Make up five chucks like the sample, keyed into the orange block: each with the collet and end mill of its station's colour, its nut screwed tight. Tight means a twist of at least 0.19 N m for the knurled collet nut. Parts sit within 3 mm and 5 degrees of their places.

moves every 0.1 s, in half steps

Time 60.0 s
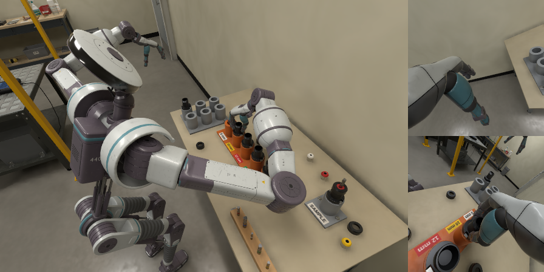C543 R528698475500600500428500569030t522531653i534582654m509581654e549666350 L401647605500600500425500434119t522514652i530370654m506370654e285623536

Rt500508498i500496499m500496498
R498496498t500499500i500501500m501500500
R498492498m501500500
R500470498i499501500m500501500e506480501
R500444498t500500499i500501500
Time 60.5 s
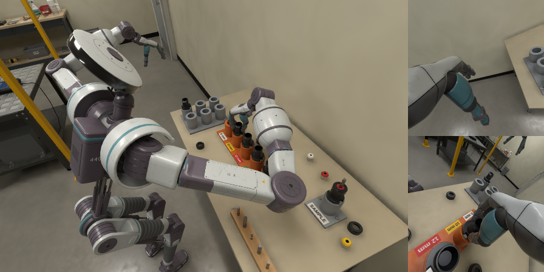C543 R527695475500600500428500569035t522528653i534583654m509583655e549664350 L401647605500600500425500434119t522514652i530370654m506370654e285623536

R498422502t500498500i500503500m500502499
R489414510t500494500i500507500m500507499
R470418527t500492500i500510500m500511499
R449432547498502500500t500492500i500511500m500511500
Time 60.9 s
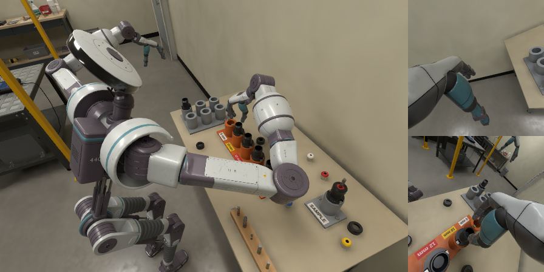C543 R525678477500600501428500569046t522524653i534590654m509590654e552659355 L401647605500600500425500434119t522514652i530370654m506370654e285623536

R434454564t500493500i500509500m500509500e509484580
R427472571500504500500i500505500e506486582
R421486572e501494581
R419494572e496500586
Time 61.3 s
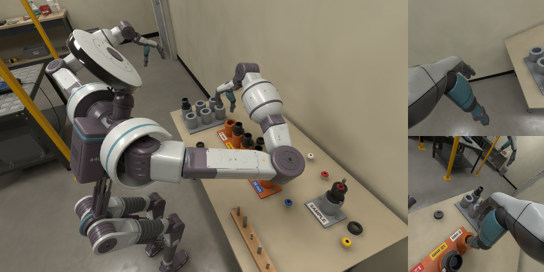C543 R510671491501600500429501571061t522517653i534599654m509599654e553656373 L401647605500600500425500433119t522514652i530370654m506370654e285623536

R421498572502502500500e493502588
R421502574e489502589
R419502574502504502500e486502586
R419502574
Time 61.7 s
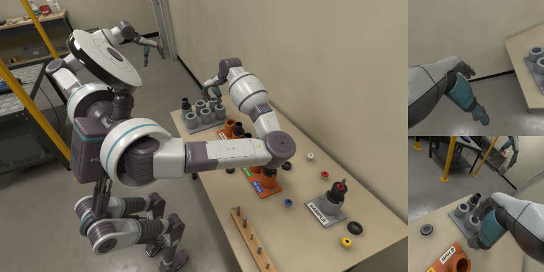C543 R493671506500600500431501572062t522517653i534599654m509599654e551656392 L401647605500600500425500433119t522514652i530370654m506370654e285623536

R421504572
R419504572502502500500
R419502574e471492590
R419502574502502500500
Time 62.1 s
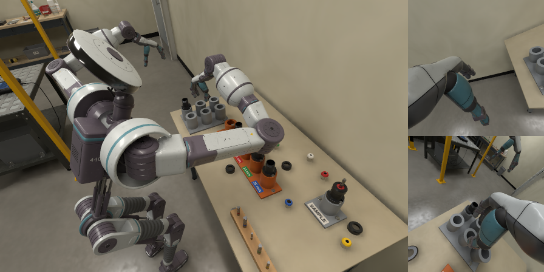C543 R476672522500600500432501573062t522517653i534599654m509599654e546655411 L401647605500600500425500434119t522514652i530370654m506370654e285623536

R421506572502504500500
R421508572
R421512574502502502500
R423518572502502502500e454500575
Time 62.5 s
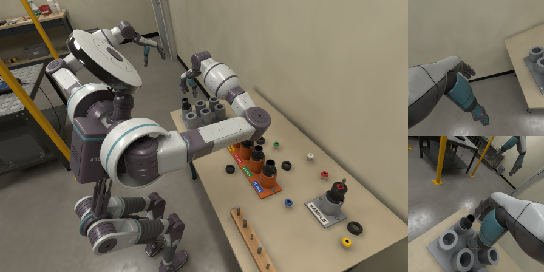C543 R460673537500600499433501574062t522517653i534599654m509599654e537655430 L401647605500600500425500434119t522514652i530370654m506370654e285623536

R437532557
R454536540502502500500
R477532522
R495516507
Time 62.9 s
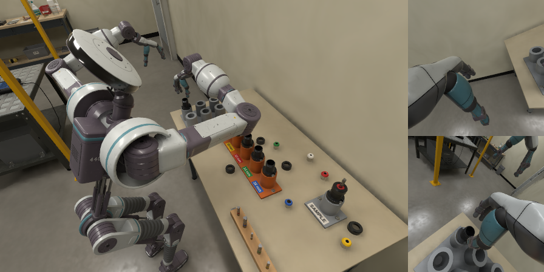C543 R449680546500600499434501575062t522517653i534599654m509599654e530656439 L401647606500600500425500434119t522514652i530370654m506370654e285623536

hold
hold
hold
hold
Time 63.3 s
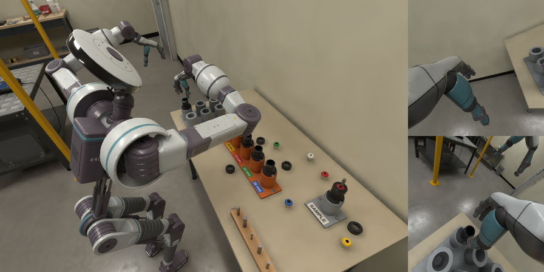C543 R449680546500600500434500575062t522517653i534599654m509599654e530657439 L401647605500600500425500434119t522514652i530370654m506370654e285623536

hold
hold
R502502500
hold
hold
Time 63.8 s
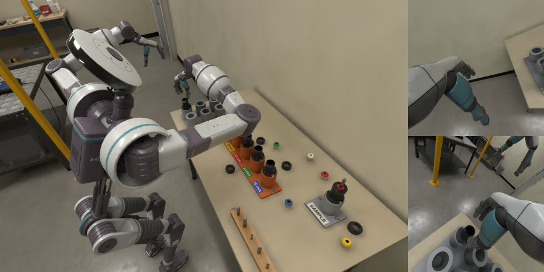C543 R450681546500600500434500575062t522517653i534599654m509599654e530657439 L401647605500600500425500434119t522514652i530370654m506370654e285623536

hold
R500522500t500505500i500497500m500497500
R500544500t500507500i500495500m500496500
R500558500i500495500m500496500
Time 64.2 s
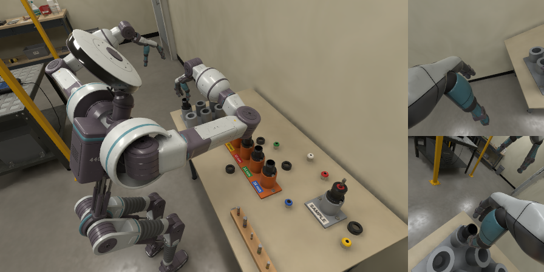C543 R450686546500600500434500575054t522522653i534595654m509596654e530660438 L401647605500600500425500434119t522514652i530370654m506370654e285623536

R502556500i500495500m500496500
R500554498i500499500m500499500e500524490
R500548500t500509499i499496500m500496500
R500530500t499501500i500499500m500498500
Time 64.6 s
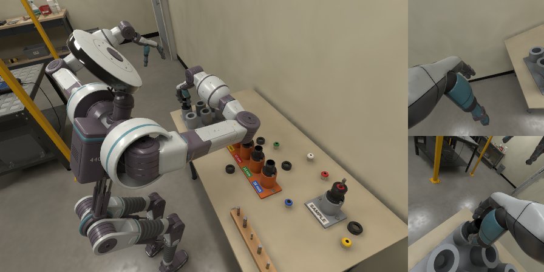C543 R450697546500600500434500575044t522527653i533591654m509592654e529665436 L401647605500600500425500434119t522514652i530370654m506370654e285623536

R500514500t500504500i500497500m500497500
Rt500496500i500501500m500500501
Rt500497500i500501500
Rm500501500
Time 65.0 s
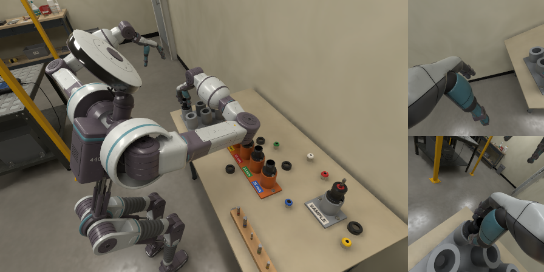C543 R450698546500600500434500575047t521524653i534592654m509592655e529666436 L401647605500600500425500434119t522514652i530370654m506370654e285623536

hold
Rt500501500i500499500m500498500
Rt500505500i500495500m500495500
hold
Ri500495500m500495500
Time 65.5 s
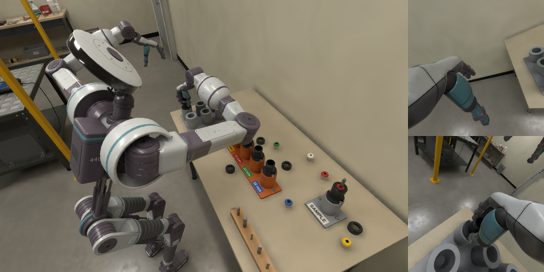C543 R450698546500600500434500575039t522528653i534587654m509587654e529666436 L401647605500600500425500434119t522514652i530370654m506370654e285623536

Rt500499500i500495500m500495500
Rt500498500m500495500
Ri500495500m500495500
Rt500505499i500498499m500498499
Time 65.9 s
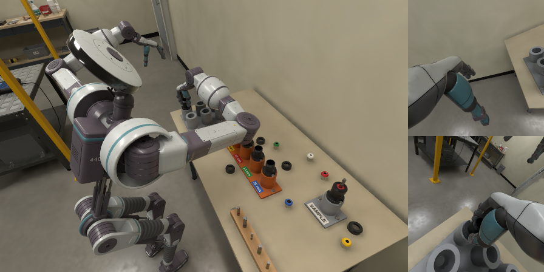C543 R449698546500600500434500575035t521527653i534583655m509583655e529666436 L401647605500600500425500434119t522514652i530370654m506370654e285623536

R502500500t501518497i499493498m500493497
Rt502528493i498488496m499488495
Rt503530492i498486496m499486495
Rt503530491i498484496m499484494
R500498500
hold
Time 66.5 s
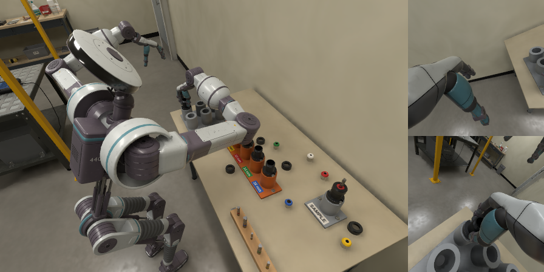C543 R450698546500600500434500575031t521531653i534582654m508582654e529666436 L401647605500600500425500434119t522514652i530370654m506370654e285623536

R500498500
R500496500
hold
R500494500
R500492500
R500488500
R500482500
R500474500
